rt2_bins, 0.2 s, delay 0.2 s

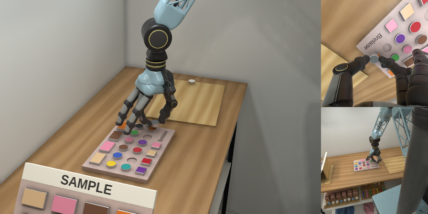R 686 -9 56, -1 -1 -100, 84 54 -1, 24, tips 0 -25 176, 30 108 169, 0 22 178, -30 108 169. Camera 583 1146 694, 7 -89 -46, -100 -9 3

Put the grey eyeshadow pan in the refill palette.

0 130 134 128 128 128 128 240 128 128 128 128 128 128 128 128 128 128 128 128
